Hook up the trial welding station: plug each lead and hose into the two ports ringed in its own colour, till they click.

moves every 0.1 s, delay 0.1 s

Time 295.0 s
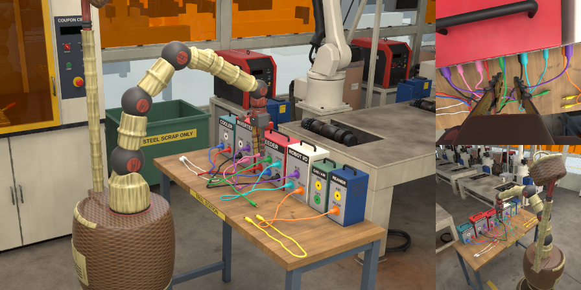C520 R546702785507600503537501407027e460589734

R493504479501521499500
R492504478501521498500
R492503478500520498500
R492502478500520499500
R493501478500520499500
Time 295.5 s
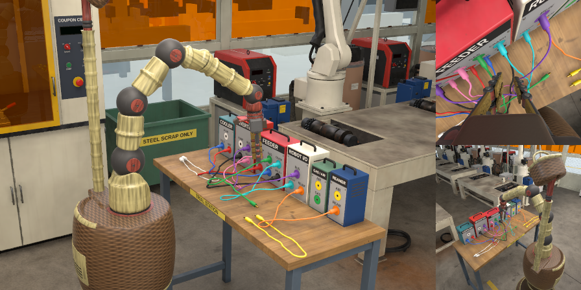C520 R543705775510599502501501400027e455586729

R493502478501521499500
R492501478501521498500
R492501478500521498500
R492501478499520498500
R493503479499520499500
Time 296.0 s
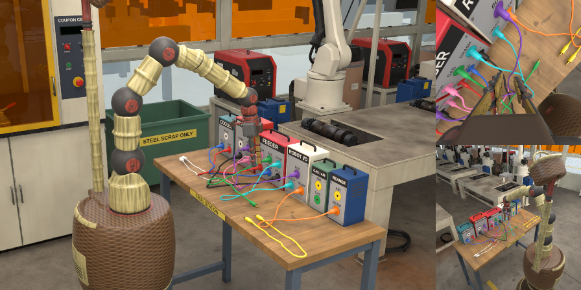C520 R539706764513599498465503407027e450584724

R493504479500520499500
R493506479500521499500
R493506479499521498500
R492507480499520498500
R492508480499520498500
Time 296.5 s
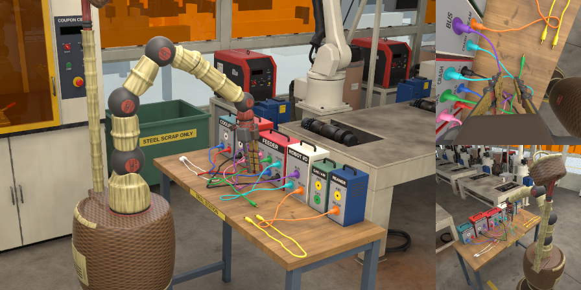C520 R536709754514599492433504425027e447583722

R493508480499520499500
R494507482499519499500
R495506485499516499500
R495504489499511499500
R497502493500507499500
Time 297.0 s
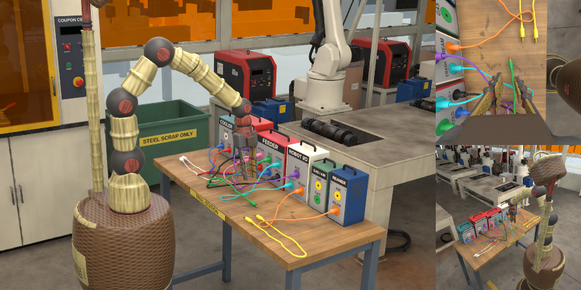C520 R533714745513598487413504450027e446583720

R498500496
R499499498500501500500
hold
hold
hold
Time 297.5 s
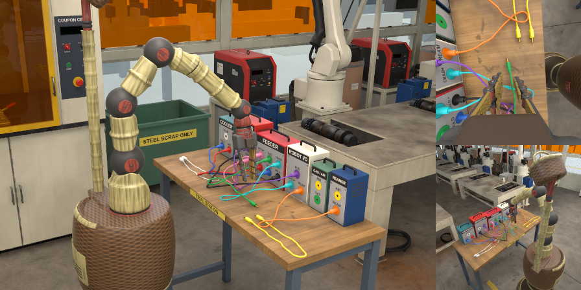C520 R532714744513598486411505454027e446583720

R502514495503495503500
R504529490506490506500
R506539487507488508500
R506537488507488507500
R504533491505491505500
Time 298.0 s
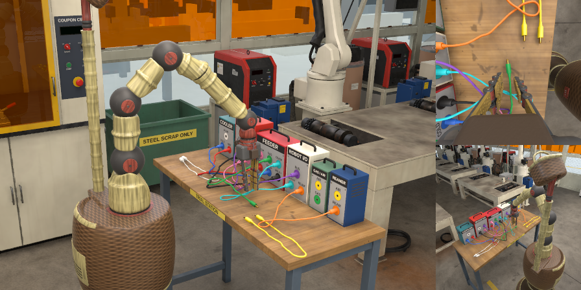C520 R534726741505600495418501443027e454587720

R501526494503495503500
R500521498
R499518499
R499510500
hold
